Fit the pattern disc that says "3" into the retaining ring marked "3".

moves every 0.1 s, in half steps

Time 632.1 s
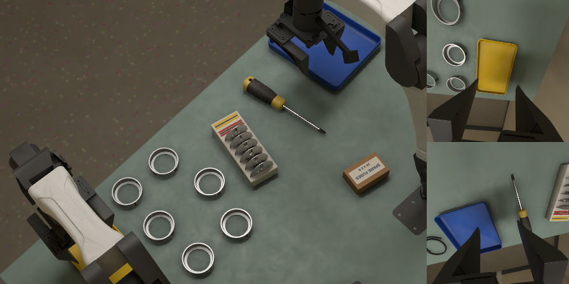C562 R535812456500600499424499435075 L424813361501600501424501435075

R500500500500500500460
R490500493502492506460
R470498480502478513460
R453496463504464522468
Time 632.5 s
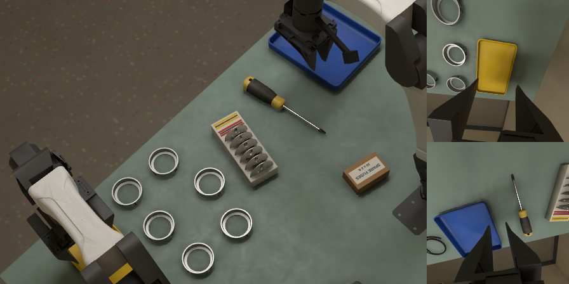C562 R535812456499600499425499434019 L424813361501600501424501435075

R434492442506450528500
R421486427507440532500
R419484421507436537500
R420486423507436537500
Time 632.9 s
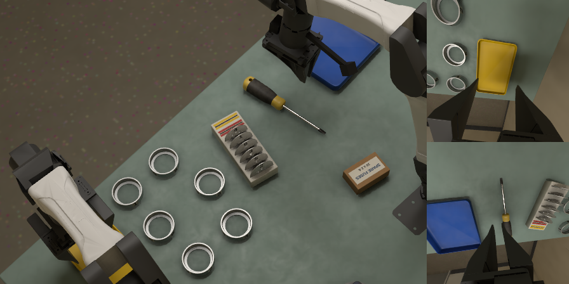C562 R526812447490599499442493419016 L424813361501600501424501435075

R424490425506436535500
R425494429505436534500
R424494432505434534500
R425496433506434535500
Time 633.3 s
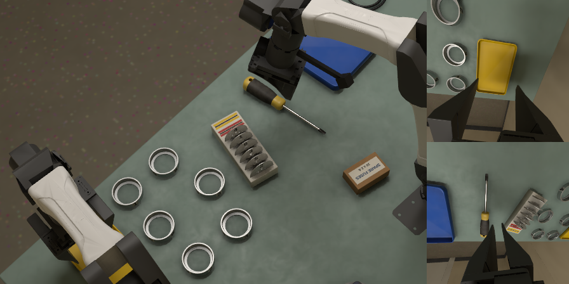C562 R518812437479598496466489406016 L424813361501600501424501435075

R428496434506434535500
R433496433506434535500
R434494435506434535500
R435496439506434535500
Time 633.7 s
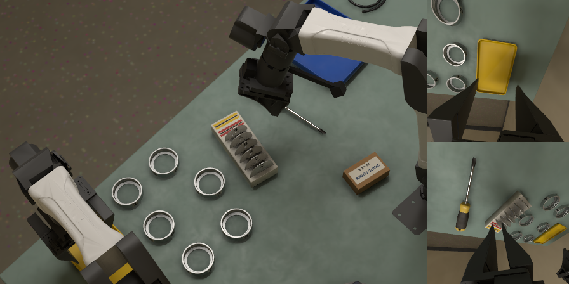C562 R511812428470595490493488401016 L424813361501600501424501435075

R439498441506434535500
R442500446506432535500
R446502451505432536500
R451502454505434536500
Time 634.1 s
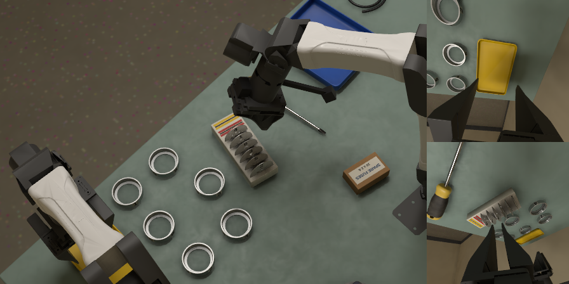C562 R505814422464592483520490403016 L424813361501600501424501435075

R456506458506436535500
R464508462504442532500
R472508466503448528500
R478506474502458523500
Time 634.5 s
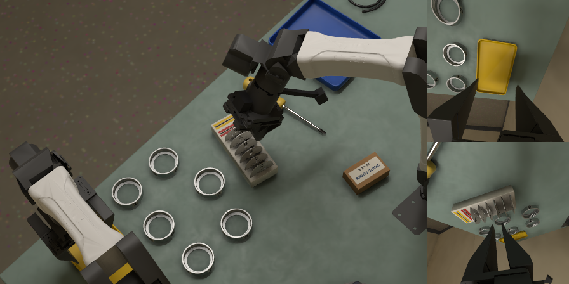C562 R501817417460588475542494410016 L424813361501600501424501435075

R486502481
R489498486502478513500
hold
hold
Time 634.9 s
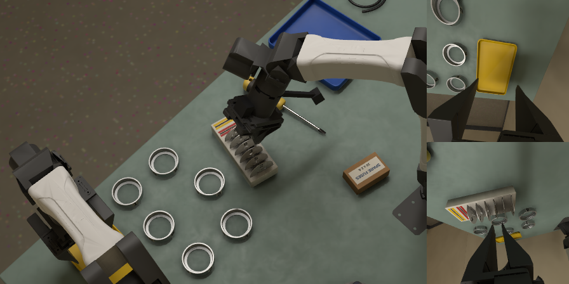C562 R500818416459587472550496413016 L424813361501600501424501435075

hold
hold
R491516494502498503500
R489542498503502500500
R490558497503504498500
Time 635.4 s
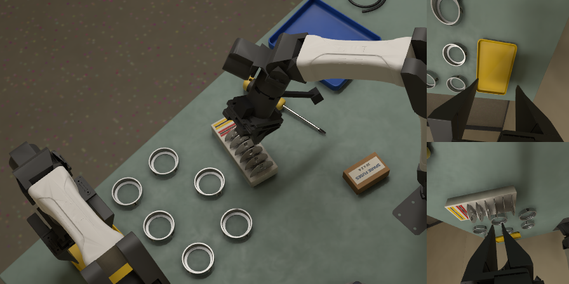C562 R500818416459587472551497414016 L424813361501600501424501435075

R496570498501504494500
R499570498501504492500
R500564500
R502552499500504493500
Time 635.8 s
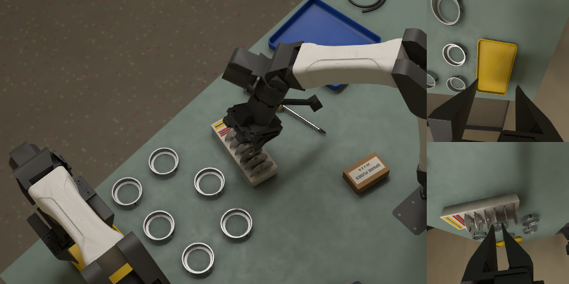C562 R500825416460588472550495413016 L424813361501600501424501435075

R502540499501502494500
hold
hold
R500520497
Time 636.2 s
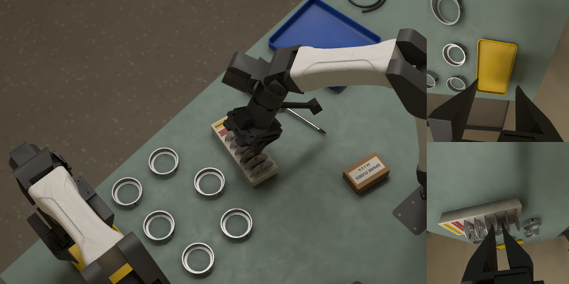C562 R500828416461588473549495413016 L424813361501600501424501435075

hold
R502518496499502496484
hold
hold
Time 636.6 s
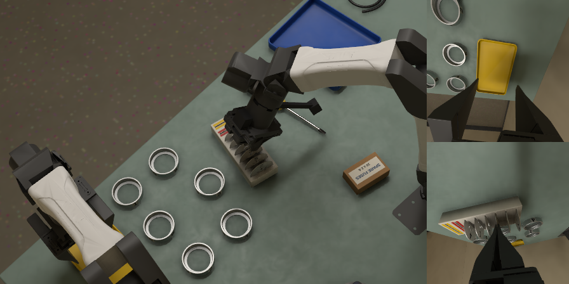C562 R500828416461588473549495413000 L424813361501600501424501435075

hold
R504518495499500496500
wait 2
R511502492494500489500
R516482491490500487500
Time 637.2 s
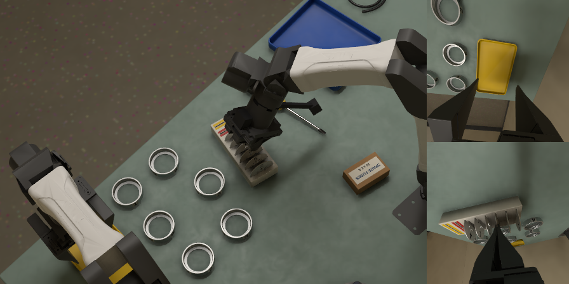C562 R500828416461588473549495413000 L424813361501600501424501435075

R513452500494502489500
R507422510504506495500
R491404514520508503500
R475402516536512511500
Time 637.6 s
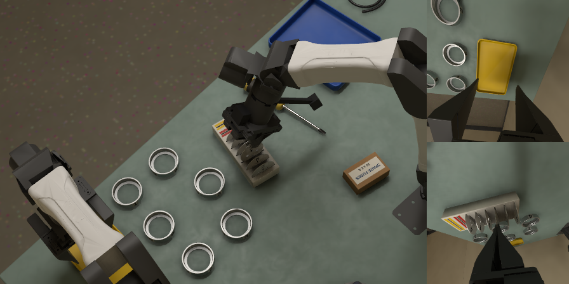C562 R500823417463589473548493413000 L424813361501600501424501435075

R470414513551514515500
R466430501560514517500
R464446492566514518500
R460460490567514520500
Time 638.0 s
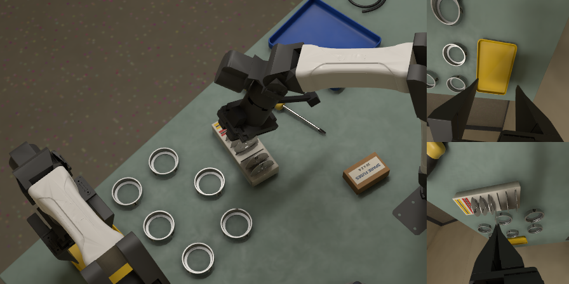C562 R497814416459591491546512412000 L424813361501600501424501435075

R459480488568514517500
R459498485567514513500
R452500483568514514500
R448500481568514514500
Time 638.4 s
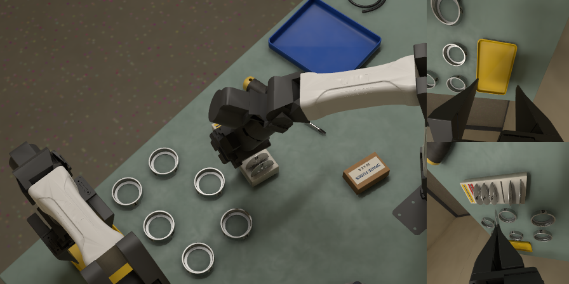C562 R492812411454588515544537418000 L424813361501600501424501435075

R447508479568514517500
R450514477566514515500
R456516478568514517500
R458514477566512518500
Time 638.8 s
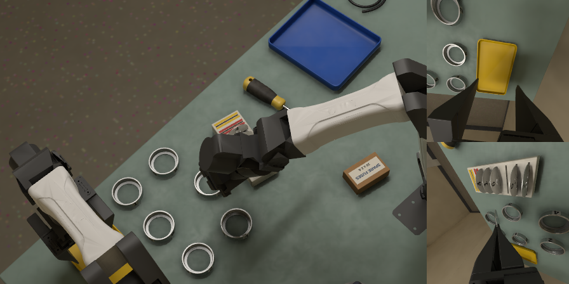C562 R486814406450578537541559430000 L424813361501600501424501435075

R464520475565508517500
R468526474562506513500
R476534475554504509500
R482538479546502505500
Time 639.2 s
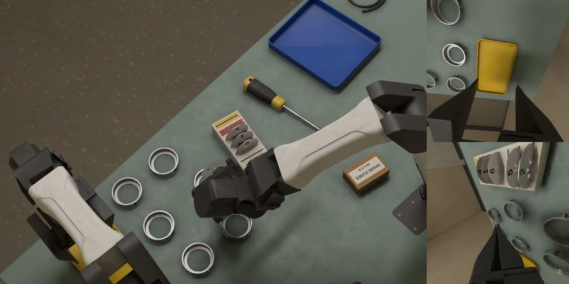C562 R481817400447565555537576446000 L424813361501600501424501435075

R488540484537500503500
R493538490527500500500
R496528495
R499520498
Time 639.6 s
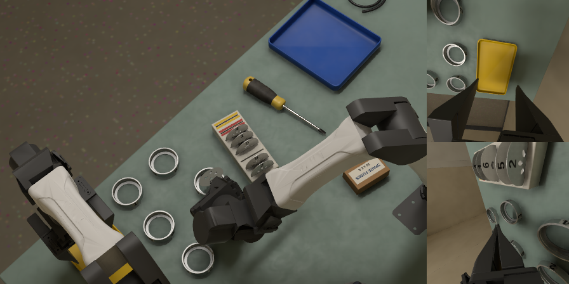C562 R480822398447558562537582456000 L424813361501600501424501435075

hold
hold
hold
hold
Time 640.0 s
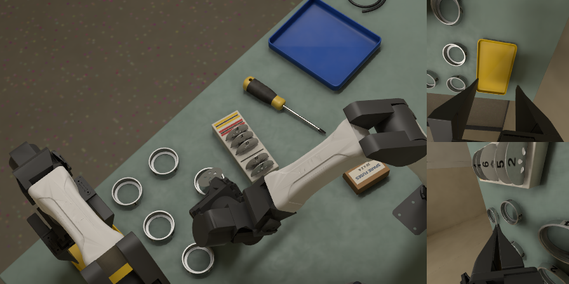C562 R480822398447556564536583457000 L424813361501600501424501435075

hold
R497524510506500501500
R492534516504502502500
R488546521
R486554525503502500500
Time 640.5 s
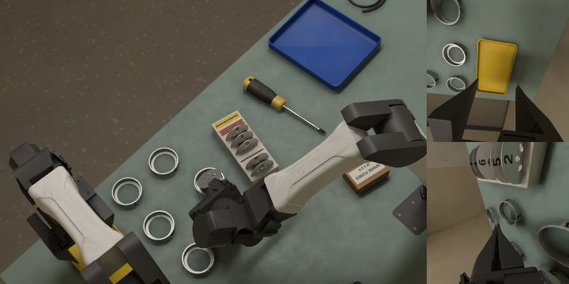C562 R479824399446555564535583457000 L424813361501600501424501435075

R488556524502502499500
R488552524500500497500
R492548519
R492544513498498497500
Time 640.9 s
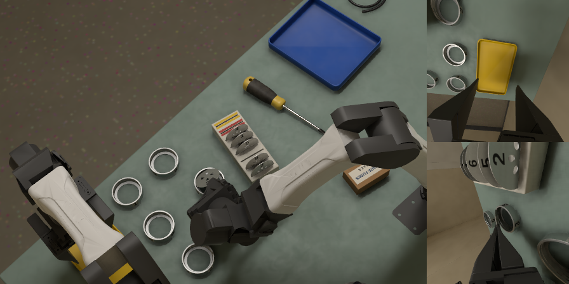C562 R478829401447555565535584457000 L424813361501600501424501435075

R496540511498498497500
R499538508
R500534507499500496500
R503532508
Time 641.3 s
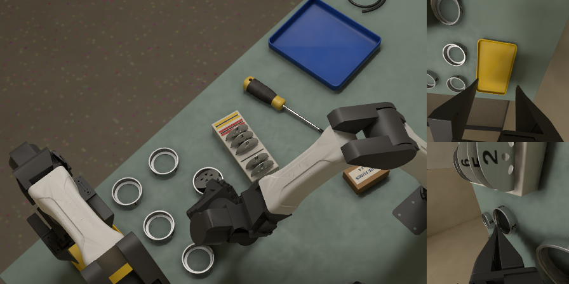C562 R477831402447555564534583457000 L424813361501600501424501435075

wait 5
R500500500500500500500
hold
hold
hold
R500500500500500500519
hold
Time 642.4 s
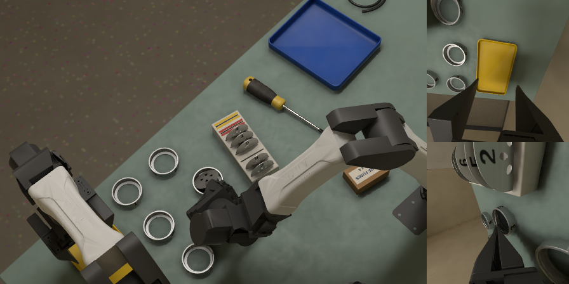C562 R477831402447555564534583457000 L424813361501600501424501435075

hold
hold
R506498501500500497500
R518490497502502496500
R531482494504504495500
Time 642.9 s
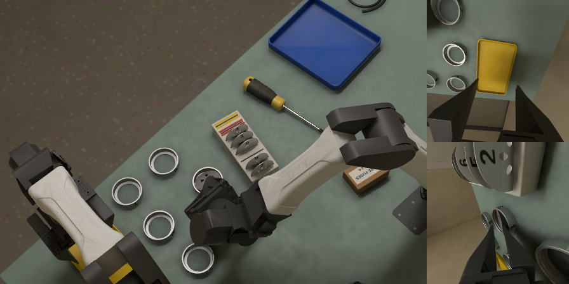C562 R477831401447555564535583457019 L424813361501600501424501435075

R548474491504506492500
R561458482506508491500
R569426469
R568396454
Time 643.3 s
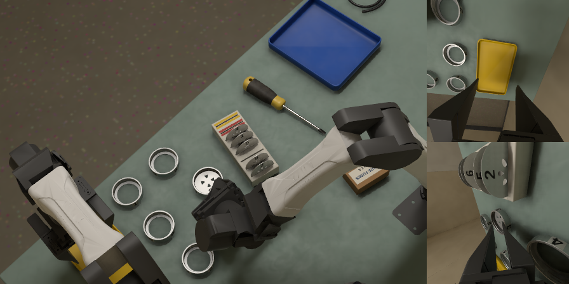C562 R482828399450557565538582457019 L424813361501600501424501435075

R558370444502504503500
R541358442500502510500
R522364446499500516500
R516388461498500517500
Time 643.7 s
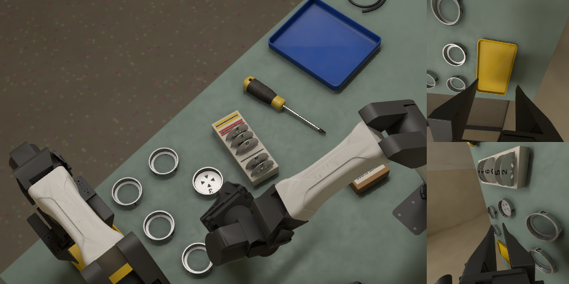C562 R487813390447556564536583457019 L424813361501600501424501435075

R514424479
hold
hold
hold
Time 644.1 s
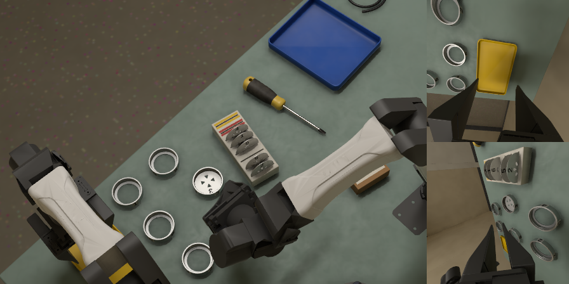C562 R488809389447556564535583457019 L424813361501600501424501435075

R502476499
hold
hold
hold
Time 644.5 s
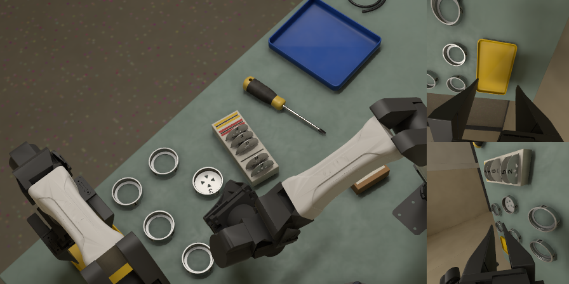C562 R488809389447556564535583457019 L424813361501600501424501435075

hold
hold
hold
hold
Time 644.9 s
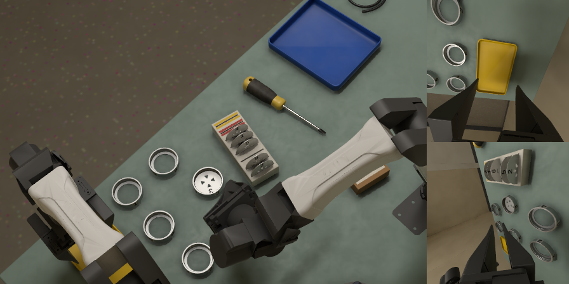C562 R488809389447556564535583457019 L424813361501600501424501435075

done
